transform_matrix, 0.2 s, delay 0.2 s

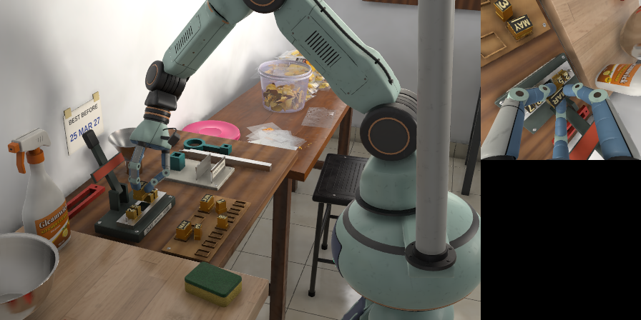R 521 16 95, 13 54 -83, 93 23 30, 16, tips 0 -17 146, 11 6 145, -15 9 146. Base. Camera 105 1131 764, 15 -88 -46, -99 -17 0
matrix: -0.349 0.928 0.133 0.521 0.809 0.227 0.542 0.016 0.473 0.297 -0.830 0.095; gripper: 0.016; thumb: 0.000 -0.017 0.146; index: 0.011 0.006 0.145; middle: -0.015 0.009 0.146
base: 0.000 0.000 0.000

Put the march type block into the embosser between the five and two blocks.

matrix: -0.359 0.921 0.150 0.521 0.795 0.217 0.566 0.015 0.489 0.323 -0.810 0.077; gripper: 0.001; thumb: 0.000 -0.003 0.139; index: -0.001 0.000 0.138; middle: 0.000 -0.005 0.136
